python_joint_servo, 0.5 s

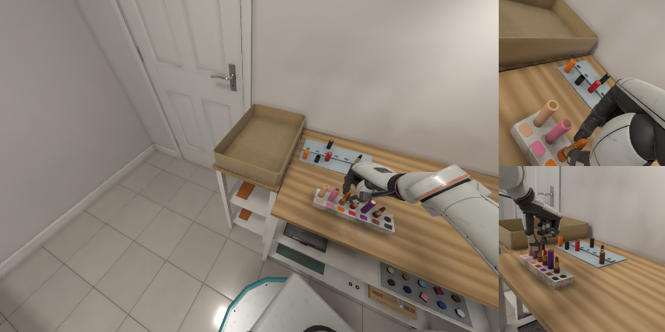R joints -14 -15 131 25 38 -64, 473 198 89, 4 3 -100, 72 69 5, 1, tips 22 50 176, 23 82 178, 9 64 89, -15 61 79, -31 59 72. Torso joints 347. Base. Camera -5 213 611, 46 48 -75, 72 -70 0
arm.servo_j([-0.252, -0.261, 2.288, 0.438, 0.661, -1.108])
arm.gripper.move(0.001)
arm.move_thumb(0.022, 0.050, 0.176)
arm.move_index(0.023, 0.082, 0.178)
arm.move_middle(0.009, 0.064, 0.089)
arm.move_ring(-0.015, 0.061, 0.079)
arm.move_little(-0.031, 0.059, 0.072)
torso.move(0.347)
base.move(0.000, 0.000, 0.000)

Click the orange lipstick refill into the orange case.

arm.servo_j([-0.252, -0.251, 2.299, 0.462, 0.642, -1.125])
arm.gripper.move(0.000)
arm.move_thumb(0.024, 0.066, 0.171)
arm.move_index(0.025, 0.067, 0.173)
